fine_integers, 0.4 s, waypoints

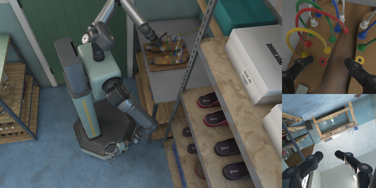R -78 -311 412, -99 9 -7, -11 -95 30, 22, tips 0 -21 145, 23 103 129, 0 19 147, -23 103 129. L 570 117 855, 56 10 -82, 0 -99 -12, 61, tips 0 40 145, 23 -103 129, 0 -39 147, -23 -98 133. Base. Camera -141 -899 2089, 26 47 -84, 90 -42 4
-7836,-31078,41155,21545,-4354,-20383,2212,0,-2069,14485,2303,10294,12891,0,1913,14654,-2303,10278,12906,57039,11681,85533,-28918,578,-8859,6100,0,4019,14495,2303,-10253,12916,0,-3852,14672,-2303,-9787,13330,0,0,0

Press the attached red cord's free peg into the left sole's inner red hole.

-7804,-31034,41207,21543,-4355,-20382,2212,0,-1989,14476,2303,10292,12904,0,1924,14648,-2303,10278,12921,57077,11131,89792,-29511,-1406,-8585,4508,0,3092,14497,2303,-10251,12979,0,-2833,14673,-2303,-10226,12885,-47,-23,-1
